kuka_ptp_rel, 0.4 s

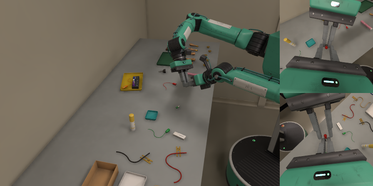R joints 122 67 -117 105 128 -60 116, 578 -293 190, 18 59 -79, 98 -4 20, 8. L joints 96 4 -90 85 97 -38 162, 577 -268 200, 12 -78 -61, -97 3 -22, 24. Torso joints 537. Camera 1309 458 832, -43 -71 -55, -83 55 -7

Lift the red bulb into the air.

R: GRIP(0.0)
L: PTP_REL {A1 0.02, A2 -0.03, A3 -0.01, A4 0.04, A5 0.00, A6 -0.04, A7 0.09}
L: GRIP(2.1)
